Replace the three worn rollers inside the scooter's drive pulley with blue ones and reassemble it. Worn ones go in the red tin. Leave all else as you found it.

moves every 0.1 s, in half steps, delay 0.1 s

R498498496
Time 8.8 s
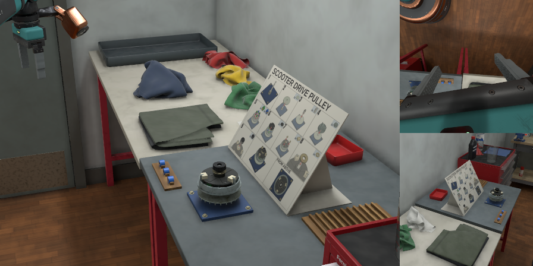C525 R384620610500600500441500581110

hold
R504498494500502500460
R527502487500514500460
R555508475500530500460
R590516460500548500460
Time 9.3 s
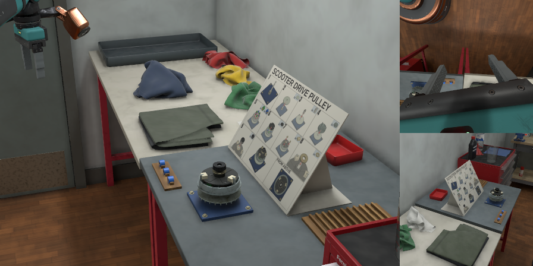C525 R386620609500600500445500583076

R615520450500560500476
R632522443502568499500
R638524442501572497500
R640526441499574498500
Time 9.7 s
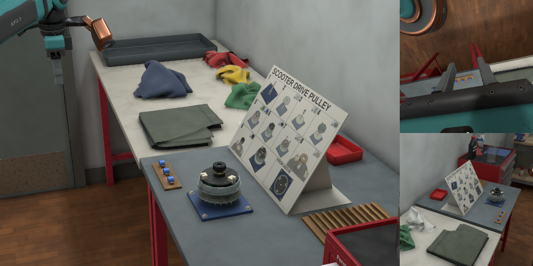C525 R405624601499600500477499597045

R640526441499574498500
R640528441499574498500
R641526439499574498500
R641526439499576498500
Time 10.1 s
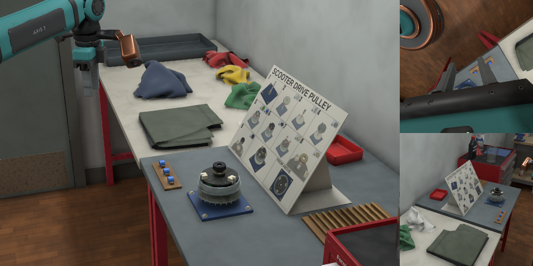C525 R429629592499600501521500598045

R642526441499576498500
R640526441499574498500
R640526441497574499500
R642526441497574499500
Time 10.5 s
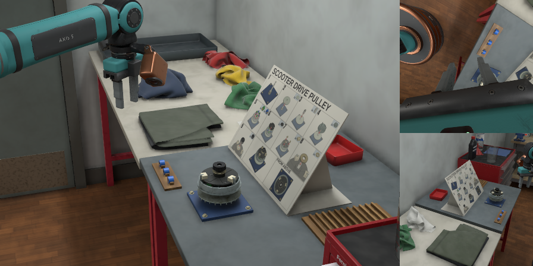C525 R453634582499600501561500579045

R642526441499574498500
R642526441499574498500
R640528441499574498500
R640528441497574499500
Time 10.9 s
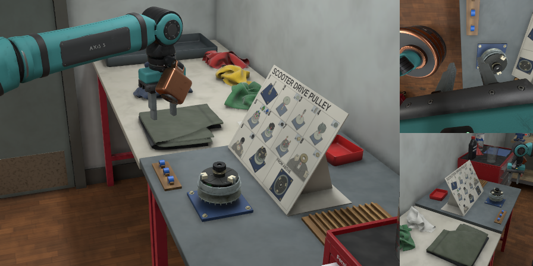C525 R478638572499600501589500545045

R637534443499574498500
R627550447499568498500
R609566454499558498500
R574576469497538499500
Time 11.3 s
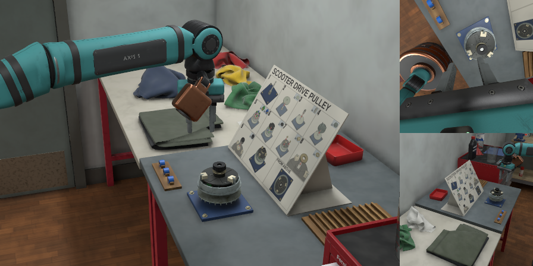C525 R501645563500600500600500504045

R541570483499522498500
R514544492
hold
hold
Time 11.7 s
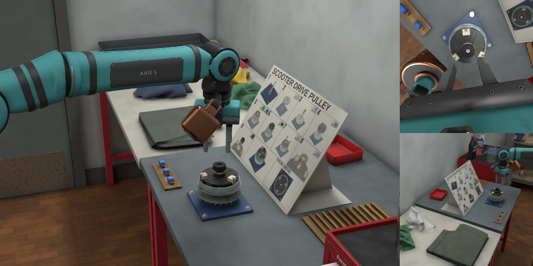C525 R509656560500600500599500490045

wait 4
R496496500
hold
hold
hold
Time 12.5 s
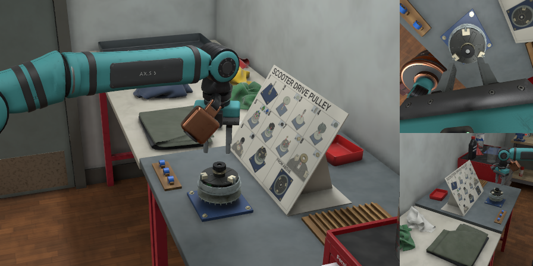C525 R509656560500600500600500490045

R500496500
R505498507
R511502515
R511520515
R506538508
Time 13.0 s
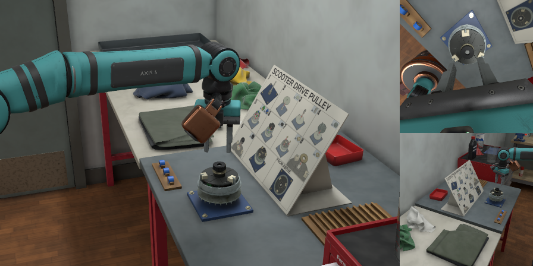C525 R509657561500600500600500490045

R500552500
R497558499
R497550499
R497538499
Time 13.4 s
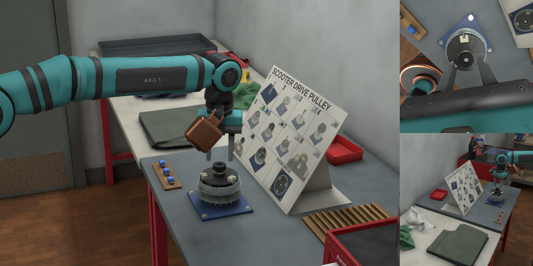C525 R510665562500600500600500490045

R497520499
hold
hold
hold
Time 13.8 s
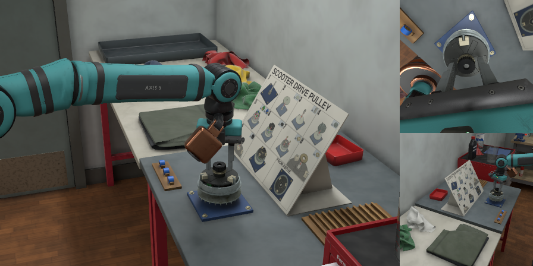C525 R510670562500600500600500490045

R497496499500500500460
R497498499500500500460
R497498499500500500461
hold
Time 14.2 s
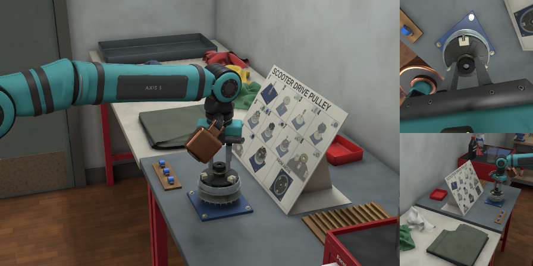C525 R510670562500600500600500490033

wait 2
R498498501500456500500
R498498501500410500500
R498498501500374500500
R497496499500368500500
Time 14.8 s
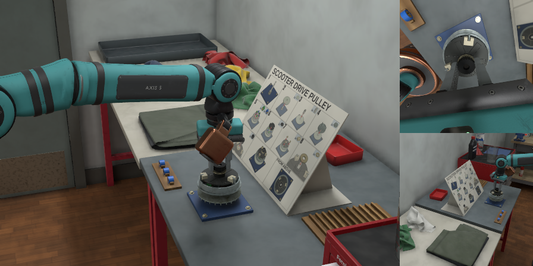C525 R510670562500600500598500521033

R497496499500366500500
R497496499500366500500
R497496499500366500500
R497496499500366500500
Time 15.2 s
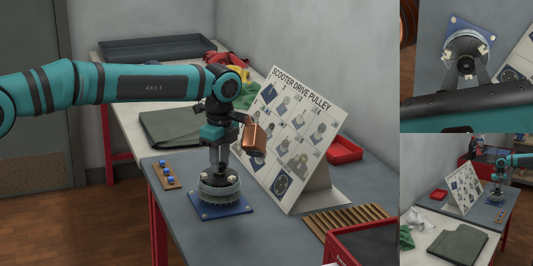C525 R510670562500600500553500585033

R497496499500366500500
R497496499500366500500
R497496499500366500500
R497498499500366500500
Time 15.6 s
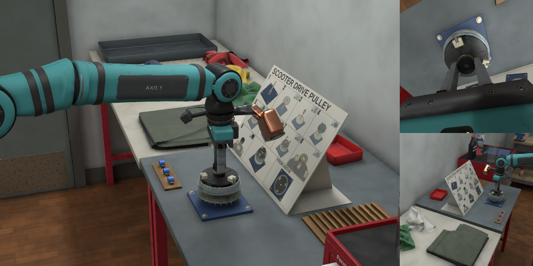C525 R510670562500600500475500597033

R497498499500366500500
R497498499500366500500
R497498499500364500500
R497496499500364500500
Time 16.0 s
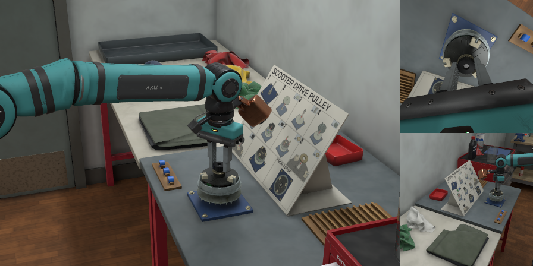C525 R510670562500600500413500550033

R497496497500366500500
R497496497500366500500
R497496497500366500500
R497496499500366500500
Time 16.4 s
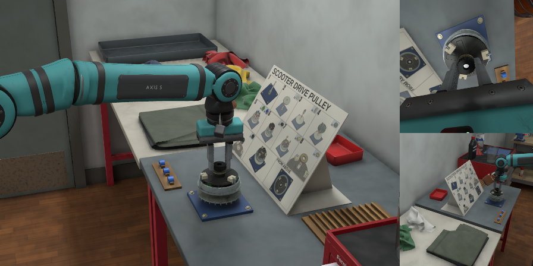C525 R510670562500600500404500471033

R499496498500366500500
R499496498500366500500
R499496498500366500500
R499498498500366500500
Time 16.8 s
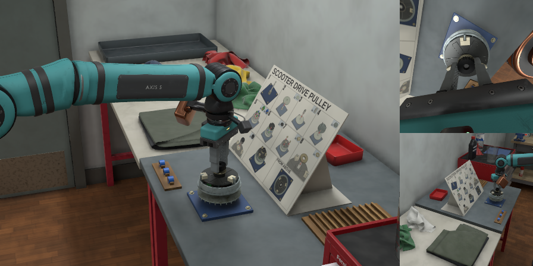C525 R510670562500600500454500411033

R499498498500368500500
R499498498500402500500
R499498498500446500500
hold
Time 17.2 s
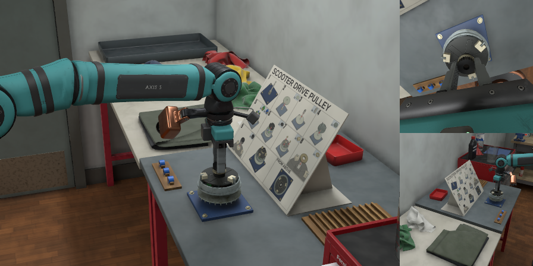C525 R510670562500600500522500403033

R499498498500496500500
hold
hold
R499498498500500500510
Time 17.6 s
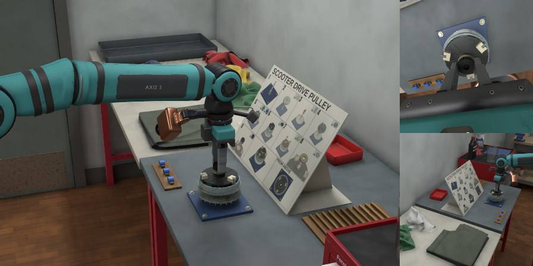C525 R510670562500600500527500404033

R499498498500500500507
R497498499500504500500
R498496501500538500500
R498496501500582500500
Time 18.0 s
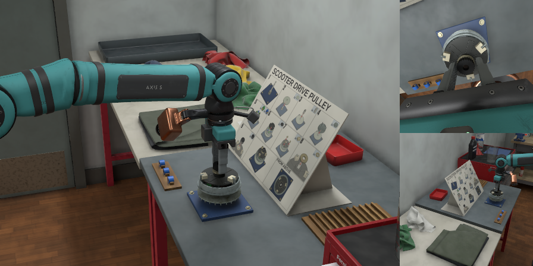C525 R510670562500600500525500403040

R498496501500618500500
R497498499500634500500
R497498499502638499500
R497498499502638499500
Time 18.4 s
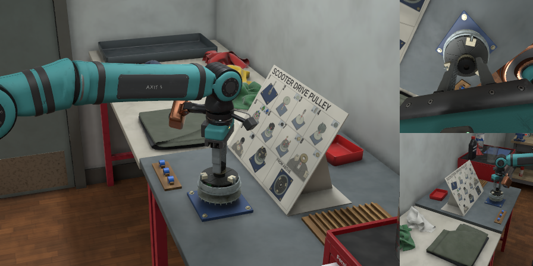C525 R510670562499600499459499409040

R497498499502636499500
R497498499500636500500
R499498498500638500500
R500498500499638498500
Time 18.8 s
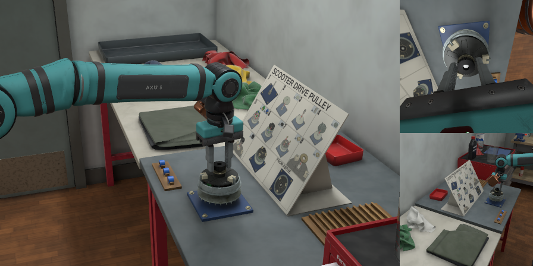C525 R510670562499600500405499467040

R498496501499638498500
R498496501499636498500
R497496499500636500500
R497498499500636500500
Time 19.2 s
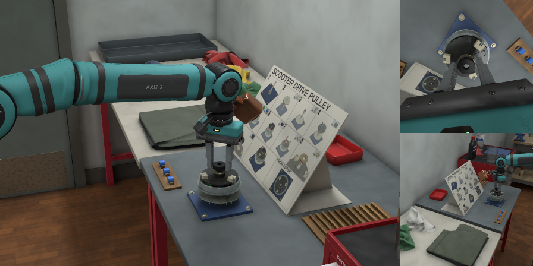C525 R510670562500600500412500547040

R497498499499638498500
R497498499499638498500
R497498499499638498500
R497498499500636500500
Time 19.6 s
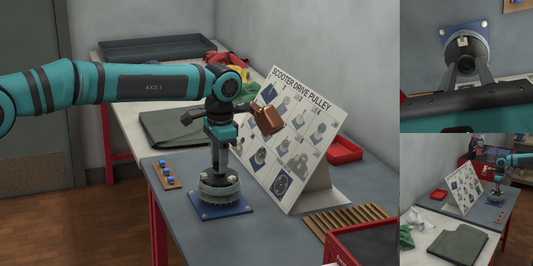C525 R510670562500600500475500597040

R498498501500636500500
R500496500500636500500
R500496500498638501500
R499496498498638501500
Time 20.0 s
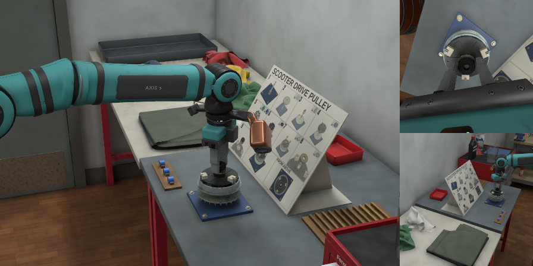C525 R510670562500600501554499584040

R497498499498636501500
R497498499500604500500
R497498499500560500460
hold
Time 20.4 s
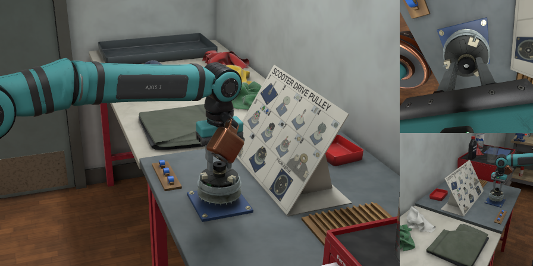C525 R510670562500600500596500527039

hold
hold
hold
R497498499500466500500
R497498499500422500500
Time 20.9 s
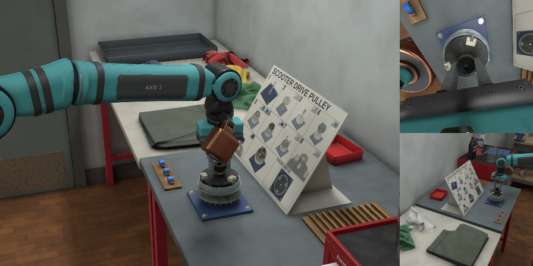C525 R510670562500600500598500522033

R497498499500384500500
R497498499500368500500
R497498499500362500500
R497498499500362500500
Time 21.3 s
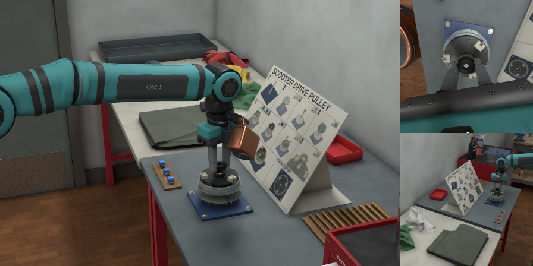C525 R510670562500600500571500570033

R497498499500362500500
R497498499500362500500
R497498499500362500500
R497498499500360500500
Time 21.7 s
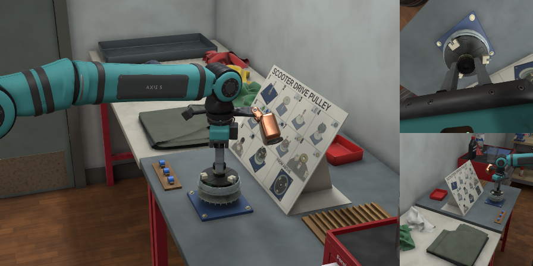C525 R510670562500600500497500600033

R497498499500360500500
R497498499500362500500
R497498499500362500500
R497498499500362500500
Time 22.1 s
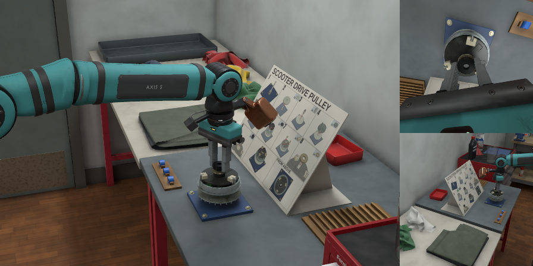C525 R510669562500600500424500566033

R497498497500362500500
R497498497500362500500
R497498497500362500500
R497498499500362500500
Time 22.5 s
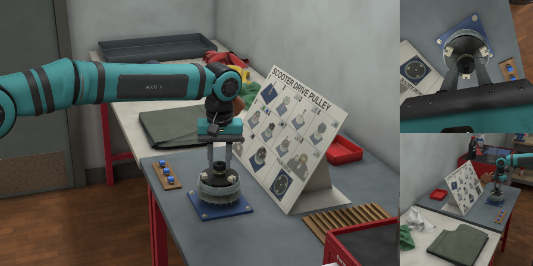C525 R510669562500600500401500489033

R499498498500362500500
R499498498500364500500
R499498498500364500500
R499498498500364500500
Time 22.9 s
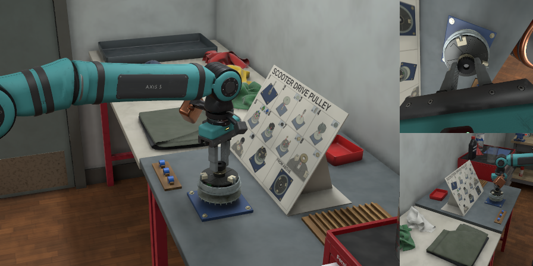C525 R510669562500600500441500419033

R499498498500362500500
R499498498500390500500
R499498498500434500500
hold
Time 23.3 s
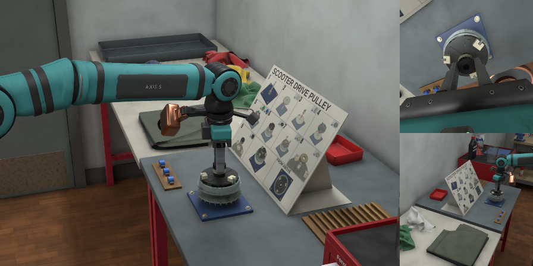C525 R510669562500600500516500401033

hold
hold
R499498498500502500510
R499498498500502500507
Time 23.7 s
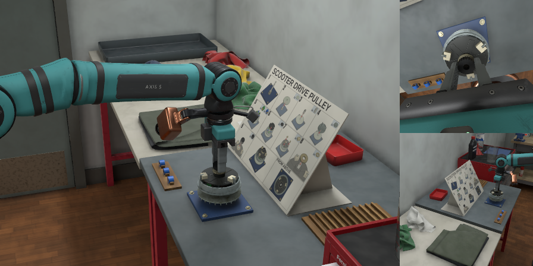C525 R510669562500600500527500404033

hold
R498496501500528500500
R498496501500572500500
R498498501500612500500
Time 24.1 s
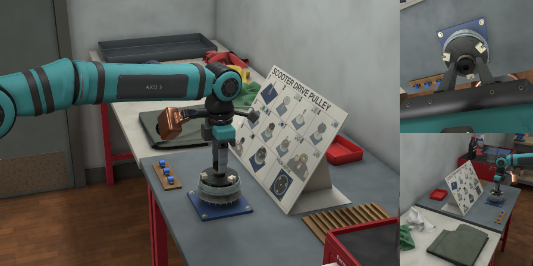C525 R510669562500600500523500403040

R497498499500632500500
R497498499500638500500
R497498499502638499500
R497498499502638499500
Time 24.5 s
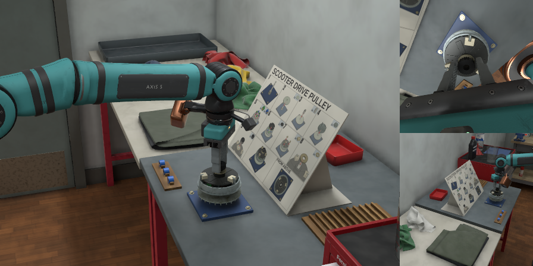C525 R510669562500600499454499411040

R497498499502636499500
R497496499500636500500
R497496499499638498500
R498496501499638498500
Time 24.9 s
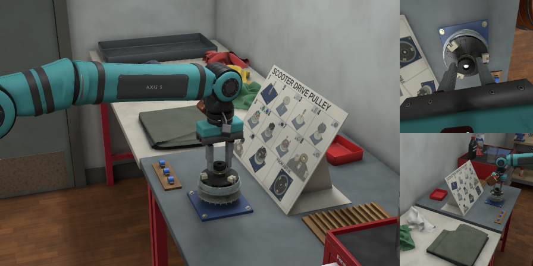C525 R510669562499600500404499473040

R498498501499638498500
R498498501500636500500
R499498498500636500500
R499498498499636498500
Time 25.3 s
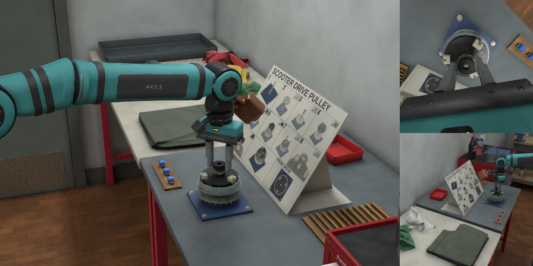C525 R510669562500600500415500553040

R497498499499638498500
R497498499499638498500
R497496499500638500500
R499496498500636500500
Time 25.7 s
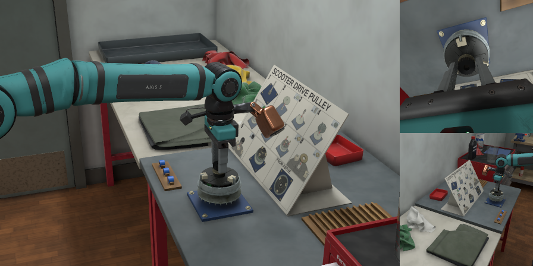C525 R510669562500600500481500598040

R498496501500636500500
R498498501499638498500
R498498501498638501500
R497498499498638501500
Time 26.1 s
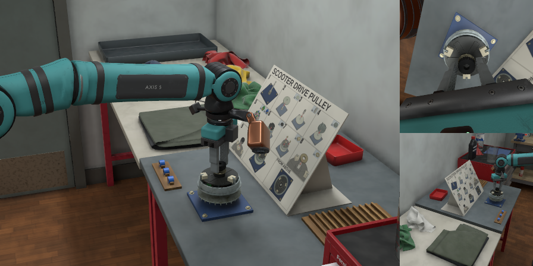C525 R510669562500600500559499581040

R499498498500612500500
R497498499500568500500
R497496499500528500460
hold
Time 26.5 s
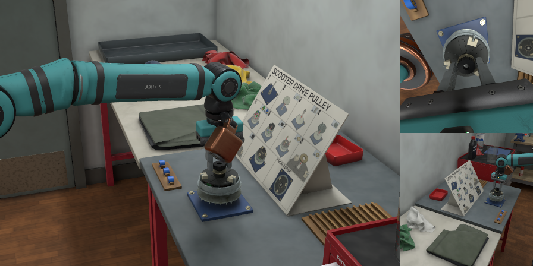C525 R510669562501600500597499525040

hold
hold
R497498499500474500500
R497498499500430500500
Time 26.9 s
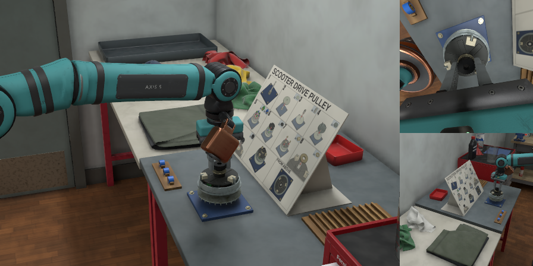C525 R510669562500600500598500522033

R497496499500390500500
R497496499500370500500
R497496499500364500500
R497496499500362500500
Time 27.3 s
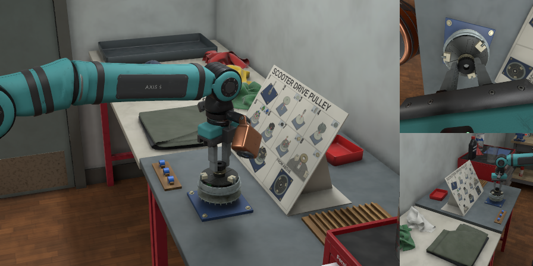C525 R510669562500600500567500574033

R497496499500360500500
R497498499500360500500
R497498499500362500500
R497496499500362500500
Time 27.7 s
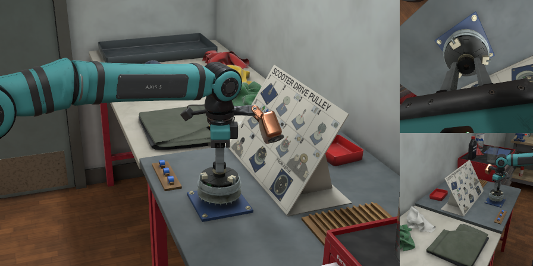C525 R510669562500600500491500600033

R497496499500362500500
R497496499500360500500
R497496499500362500500
R497496499500362500500
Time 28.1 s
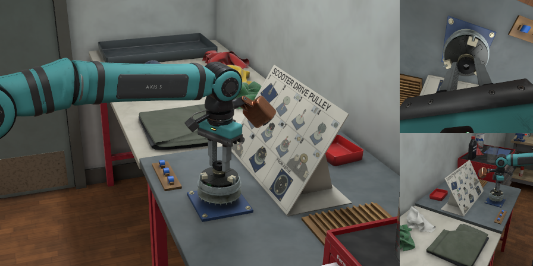C525 R510669562500600500420500561033

R497496499500362500500
R497496499500362500500
R497496499500362500500
R497498499500364500500
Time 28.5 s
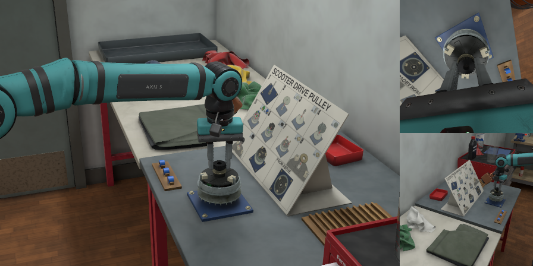C525 R510669562500600500402500482033

R499498498500364500500
R499496498500362500500
R499496498500362500500
R499496498500362500500
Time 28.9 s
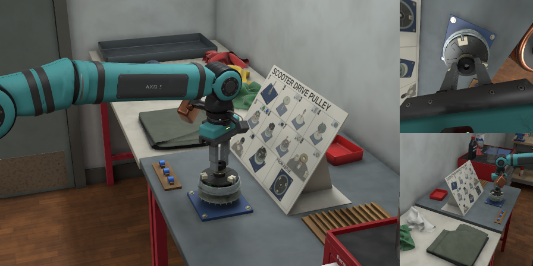C525 R510669562500600500446500416033

R499496498500364500500
R499496498500384500500
R499498498500426500500
hold
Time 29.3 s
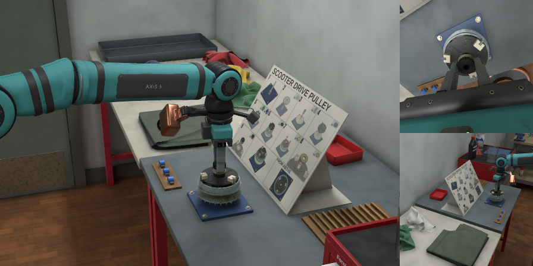C525 R510669562500600500519500402033

hold
hold
hold
R499498498500500500510
R499498498500500500507
